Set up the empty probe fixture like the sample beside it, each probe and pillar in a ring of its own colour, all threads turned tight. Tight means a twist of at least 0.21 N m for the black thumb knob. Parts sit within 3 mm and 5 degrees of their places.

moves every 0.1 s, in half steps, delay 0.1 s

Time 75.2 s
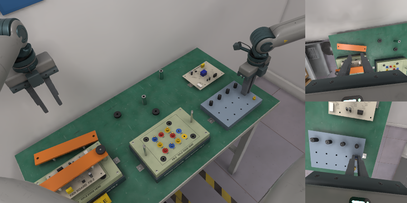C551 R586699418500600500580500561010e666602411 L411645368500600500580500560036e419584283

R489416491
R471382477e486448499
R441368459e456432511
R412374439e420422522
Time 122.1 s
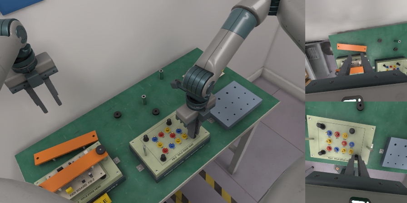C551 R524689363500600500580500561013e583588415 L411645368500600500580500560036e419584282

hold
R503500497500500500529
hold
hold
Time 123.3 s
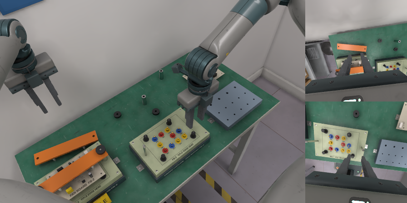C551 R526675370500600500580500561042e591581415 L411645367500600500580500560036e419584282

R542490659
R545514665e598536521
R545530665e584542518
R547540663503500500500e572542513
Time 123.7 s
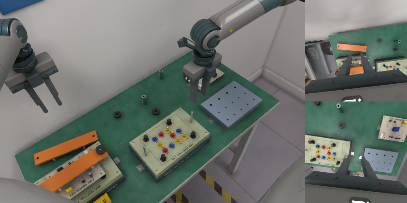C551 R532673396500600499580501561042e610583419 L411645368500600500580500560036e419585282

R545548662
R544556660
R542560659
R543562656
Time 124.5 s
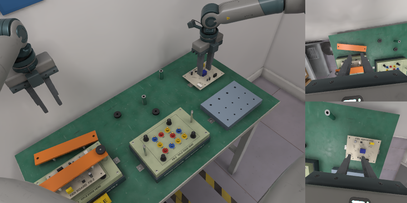C551 R545690446500600499580501561042e625599422 L411645368500600500580500560036e419585282

R510516534
hold
R500500503
hold
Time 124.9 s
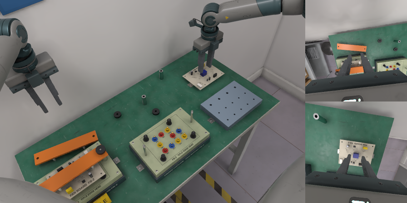C551 R547694453500600500580501561042e624601423 L411645368500600500580500560036e419584282

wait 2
R500498497
R499498496
hold
R497498497
hold
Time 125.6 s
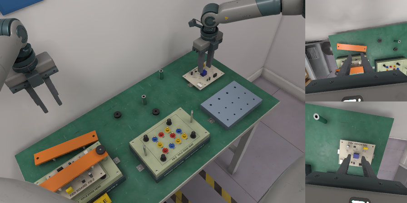C551 R547694453500600500580500561042e624601423 L411645368500600500580500560036e419584282

hold
hold
R501514499
R501532499
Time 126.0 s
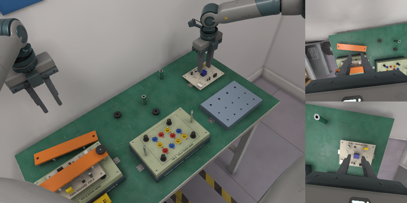C551 R546694453500600500580500561042e623601423 L411645368500600500580500560036e419584282

R501544499
R501546499
R501532499
hold
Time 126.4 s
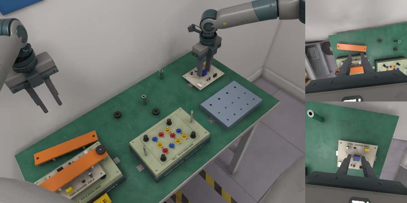C551 R546701453500600500580500561042e622605423 L411645368500600500580500560036e419584282

hold
hold
hold
R501498499500500500476
hold
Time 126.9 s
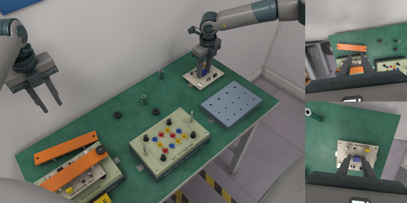C551 R546702453500600500580500561042e622606423 L411645368500600500580500560036e419584282

hold
hold
R501492499
R501480499500500500492
R496452487500508500500
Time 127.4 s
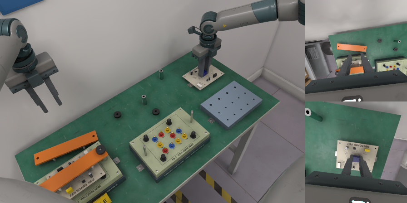C551 R547702453500600500580500561024e622606423 L411645368500600500580500560036e419584282

R486416467500522500500
R473392441500546500500e493436493
R463388418500572500500e483428491
R456402402500592500500e472432490
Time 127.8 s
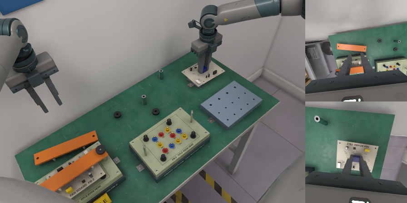C551 R545691449499600500586500552024e623600423 L411645368500600500580500560036e419584282

R454416396499602499500e465436489
R452430395497606500500e459442488
R452438395499606501500e452444487
R452444395499606501500e450444484
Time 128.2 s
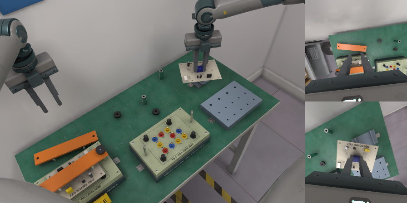C551 R537677433500600501600500500024e619588421 L411645368500600500580500560036e419585282

R452448395499608501500e446444482
R452452395499608501500e440444479
R452458395499608501500e437444476
R454462396499608501500e433446472
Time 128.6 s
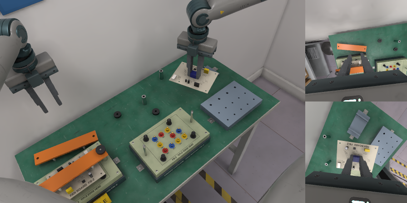C551 R529668416500600501582501443024e611578418 L411645368500600500580500560036e419584282

R452468397499608501500e429446467
R454472396499608501500e427446464
R454478396499608501500e423446460
R454484396499606501500e420446454
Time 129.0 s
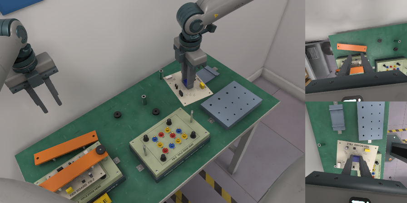C551 R520663399500600500535501406024e600568412 L411645368500600500580500560036e419585282

R454490396499606501500
R452500397499608501500
R452510397500608500500
R454532396500606500500
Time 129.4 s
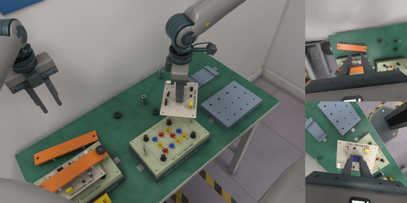C551 R512661382500600500476500403024e587559404 L411645367500600500580500560036e419584282

R455558400500602500500e388480431
R463582415499582501500e394502440
R474592442499552501500
R489584467
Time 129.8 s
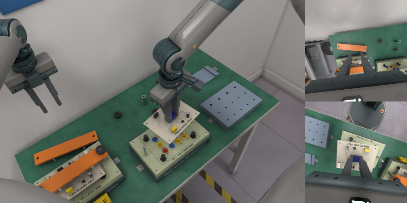C551 R504669366501600501427501432024e570554393 L411645367500600500580500560036e419584283

R498562486
R503538494
hold
hold
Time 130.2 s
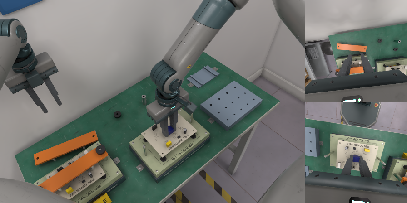C551 R502681362500600500420500440024e561559391 L411645368500600500580500560036e419584283

hold
hold
hold
hold
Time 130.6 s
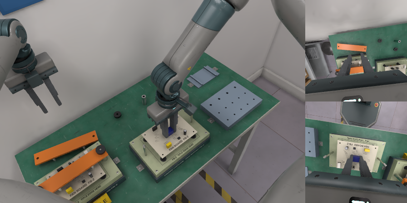C551 R502682362500600500420500440024e561559391 L411645368500600500580500560036e419585282

hold
R503498500
R504498502
hold
hold
R504498499
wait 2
R503498500
